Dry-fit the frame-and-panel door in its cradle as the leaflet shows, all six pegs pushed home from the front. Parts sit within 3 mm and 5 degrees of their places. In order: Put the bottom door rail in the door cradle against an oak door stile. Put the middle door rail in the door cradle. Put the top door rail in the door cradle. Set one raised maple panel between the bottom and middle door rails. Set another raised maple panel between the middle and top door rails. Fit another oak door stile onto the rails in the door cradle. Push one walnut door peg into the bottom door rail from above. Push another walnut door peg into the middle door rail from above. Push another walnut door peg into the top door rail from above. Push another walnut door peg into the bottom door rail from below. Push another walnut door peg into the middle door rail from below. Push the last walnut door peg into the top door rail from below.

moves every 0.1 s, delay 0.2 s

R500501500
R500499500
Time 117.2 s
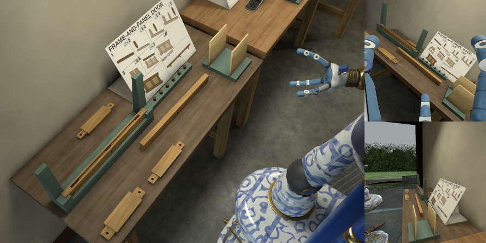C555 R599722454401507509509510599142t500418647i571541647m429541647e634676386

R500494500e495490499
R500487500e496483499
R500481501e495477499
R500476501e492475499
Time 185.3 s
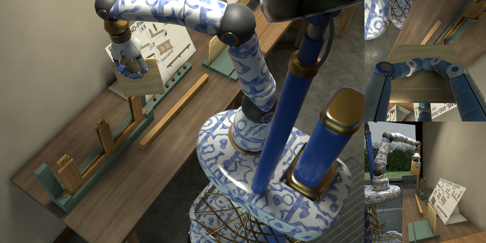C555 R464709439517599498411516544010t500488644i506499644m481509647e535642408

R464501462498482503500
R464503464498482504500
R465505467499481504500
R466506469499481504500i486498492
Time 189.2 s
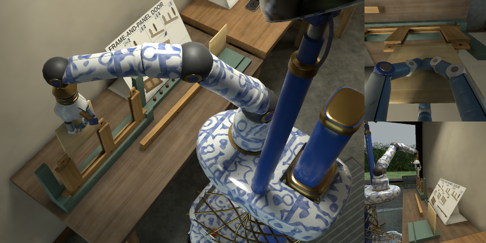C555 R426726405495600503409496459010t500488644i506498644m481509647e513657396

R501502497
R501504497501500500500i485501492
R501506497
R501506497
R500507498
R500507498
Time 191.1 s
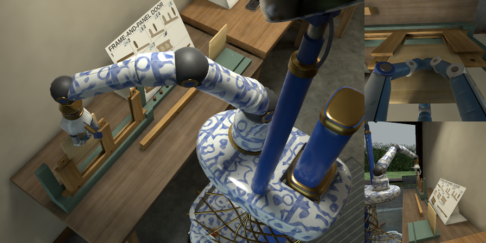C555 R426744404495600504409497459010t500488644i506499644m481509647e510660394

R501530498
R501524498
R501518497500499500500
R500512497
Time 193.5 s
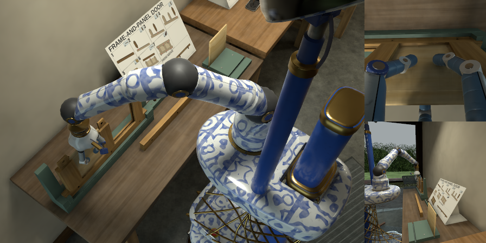C555 R426765404495600504409497458033t500477646i520511646m477513647e505666392

R501490498
R501478498
R501470498
R501467498t500498500i502502500m498501500
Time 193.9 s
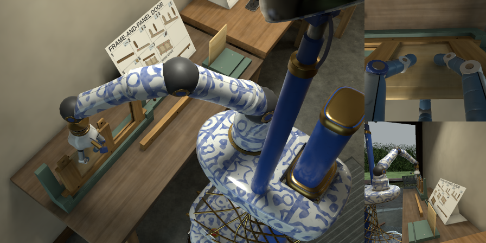C555 R426760404494600504409496458033t500476647i521512647m479512647e507664393

R502464499501501499500t500494500i505503500m495503500
R505463503500502499500i505503500
R513463511499502498500e503491521
R522465521498502498500
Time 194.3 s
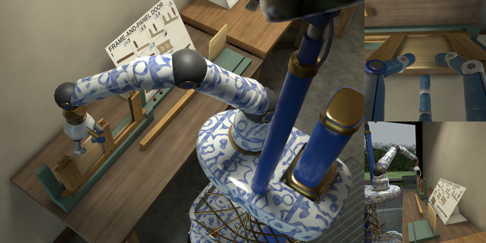C555 R427744405495600504409497459042t500471647i525514647m475514647e511659395

R529471529
R534479535499501498500
R535487538499500498500
R535492539499500498500
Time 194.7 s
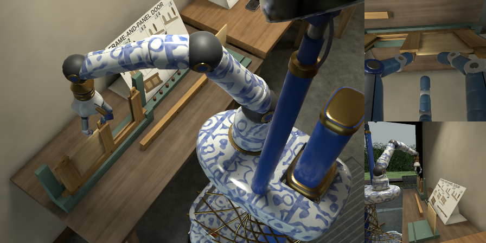C555 R438732418496600501408497461045t500470647i526515647m474515647e522649401

R535496540499500499500
R535499541
R534501542500500498500
R534502542
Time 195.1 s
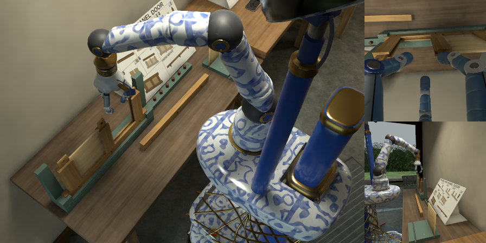C555 R452729436496600498408496461045t500470647i526515647m474515647e534642410

R533504542500500498500
R532505542e487505517
R532506542
R531506541501499499500
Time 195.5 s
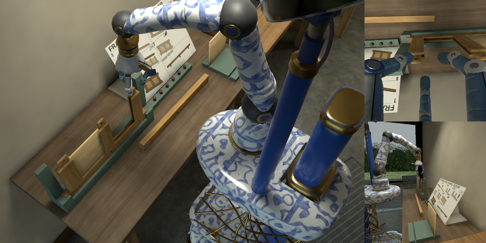C555 R466731455498600497408497461045t500470647i526515647m474515647e540639416

R532507542501499498500
R531508542
R531509541
R531508542
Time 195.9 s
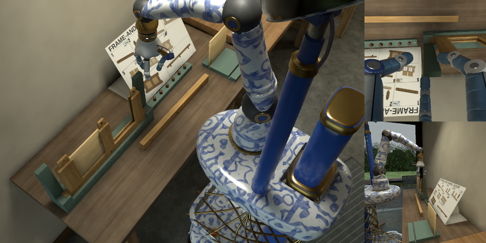C555 R479734474499600497409498459045t500470647i526515647m474515647e542639420

R531508542501501498500
R531509542502501498500
R531510541e463522535
R532509541502500499500e463524539
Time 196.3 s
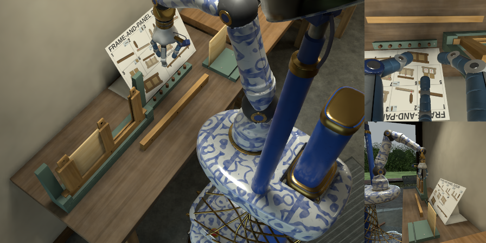C555 R492738493501600497409499460045t500470647i526515647m474515647e540640427

R532509541
R532510541502500498500
R533510541
R533510540
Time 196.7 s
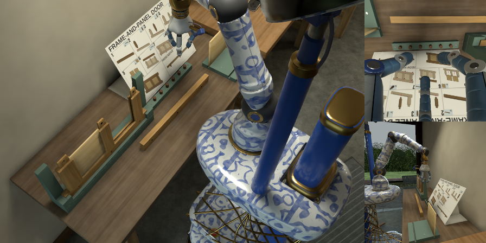C555 R505742512502600498409501459045t500470647i526515647m474515647e535644436

R534511540
R535511539502500499500e482538557
R535511539
R535512538501500498500
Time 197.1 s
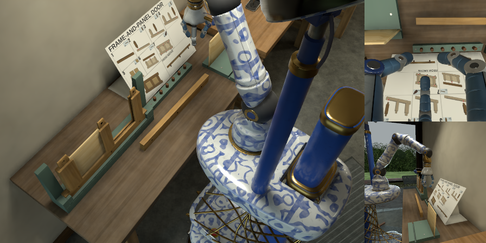C555 R519747530502600498409501459045t500470647i526515647m474515647e533650449

R536515536
R537517533500499499500
R535519529
R532520524499500499500
